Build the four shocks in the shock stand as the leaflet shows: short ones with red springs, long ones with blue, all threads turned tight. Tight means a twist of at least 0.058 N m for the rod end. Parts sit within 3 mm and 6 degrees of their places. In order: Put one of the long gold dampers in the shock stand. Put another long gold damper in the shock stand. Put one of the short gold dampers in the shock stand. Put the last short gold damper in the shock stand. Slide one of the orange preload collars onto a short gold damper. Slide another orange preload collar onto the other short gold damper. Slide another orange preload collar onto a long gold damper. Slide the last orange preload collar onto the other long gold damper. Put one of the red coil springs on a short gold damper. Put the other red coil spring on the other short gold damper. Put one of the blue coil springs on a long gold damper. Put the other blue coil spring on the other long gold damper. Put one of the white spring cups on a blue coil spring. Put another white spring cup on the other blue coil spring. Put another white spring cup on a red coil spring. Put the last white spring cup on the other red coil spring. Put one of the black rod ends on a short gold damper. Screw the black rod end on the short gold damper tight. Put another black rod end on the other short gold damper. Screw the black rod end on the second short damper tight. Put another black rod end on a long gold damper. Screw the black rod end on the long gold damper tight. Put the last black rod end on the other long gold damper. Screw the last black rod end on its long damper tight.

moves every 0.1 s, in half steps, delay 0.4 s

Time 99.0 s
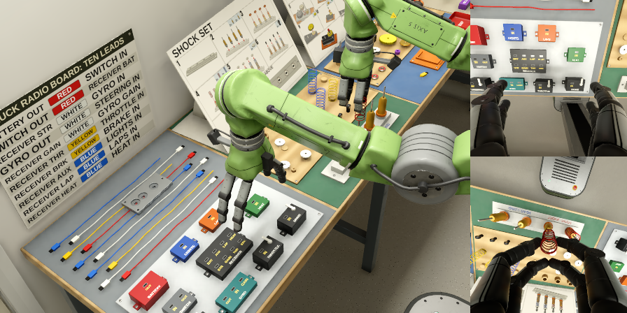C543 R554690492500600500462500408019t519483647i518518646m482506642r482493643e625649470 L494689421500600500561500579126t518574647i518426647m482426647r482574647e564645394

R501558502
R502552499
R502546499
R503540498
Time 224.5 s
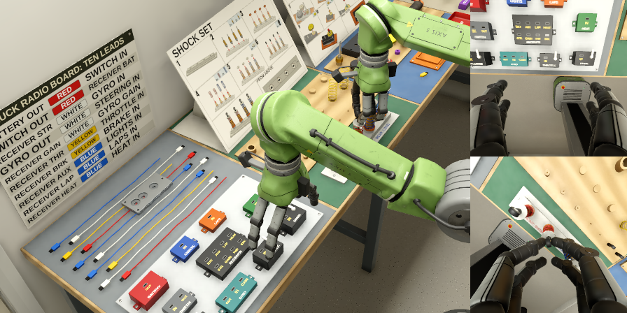C543 R563699491500600500486500599005t518490647i518511647m482510647r482490647e633643460 L508689405500600500561500579126t518574647i518426647m482426647r482574647e577650378

R498498485500598500500t500519491i500475487m500479487r500522487
R495498484500614500500t500524487i500467481m500471480r500529480
R492500484501622502500
R489500486501624502500i500467480m500472482
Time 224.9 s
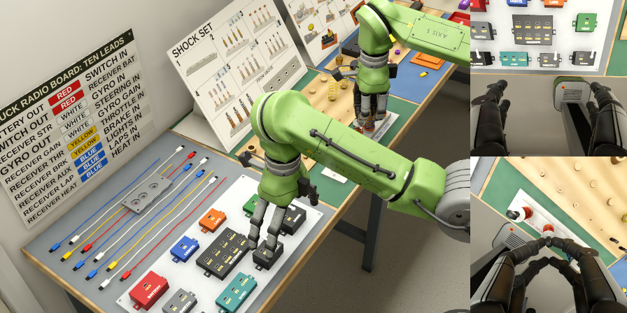C543 R563699490500600500509500600004t518490647i518511647m482507647r482494647e633644459 L508689405500600500561500579126t518574647i518426647m482426647r482574647e577650378

R487500489500624500500i500467481
R484498493500624500500
R485498498500624500500
R484498500498622501500
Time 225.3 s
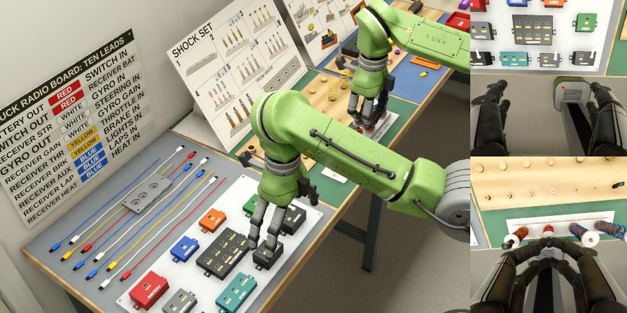C543 R561699487500600500580500560001t518492646i518509646m482505645r482496645e632648459 L508689405500600500561500579126t518574647i518426647m482426647r482574647e577650378

R485498507498622501500
R486500508500624500500
R490500511500624500500
R492498514500624500500
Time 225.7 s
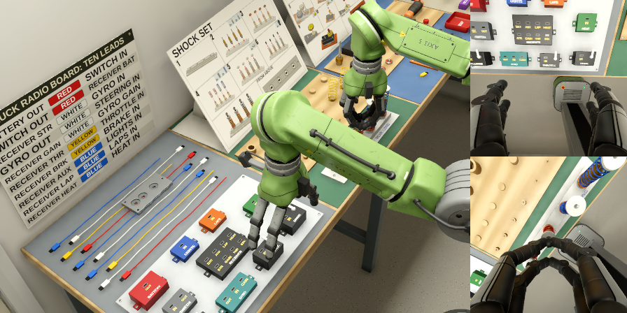C543 R557699486500600500597500478001t518492646i518509647m482505645r482496645e628651459 L508689405500600500561500579126t518574647i518426647m482426647r482574647e577650378

R496498516500622500500
R500500519501622502500
R504500518501624502500
R508500516500624500500
